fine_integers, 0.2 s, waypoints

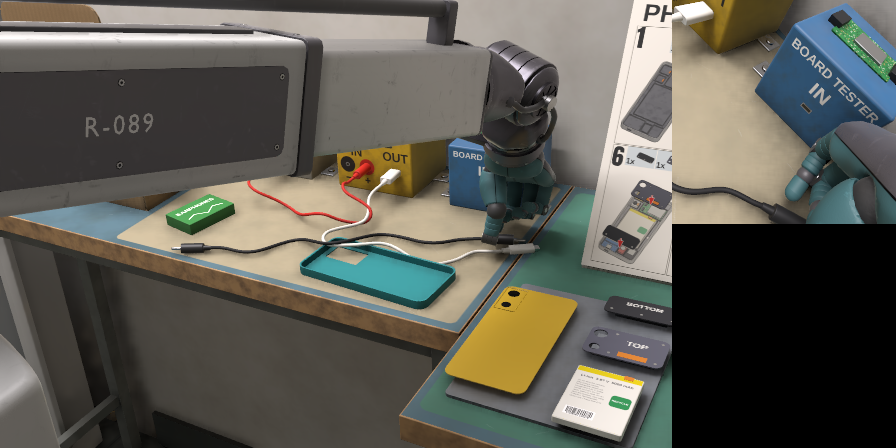R 752 -116 7, -21 3 -98, 96 17 -21, 7, tips 18 29 104, 18 67 105, 6 35 82, -8 30 75, -18 31 66. Base. Camera -91 -433 505, 75 48 -46, 50 -86 -8
75250,-11600,726,-19053,-22550,1698,651,1771,2916,10415,1776,6658,10510,629,3477,8243,-840,2975,7464,-1785,3093,6621,0,0,0

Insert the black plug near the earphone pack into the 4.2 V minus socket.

74360,-10078,3496,-18815,-22617,1449,698,1762,2933,10382,1725,6602,10505,632,3563,8494,-830,3047,7640,-1780,3241,6955,-7,-17,0
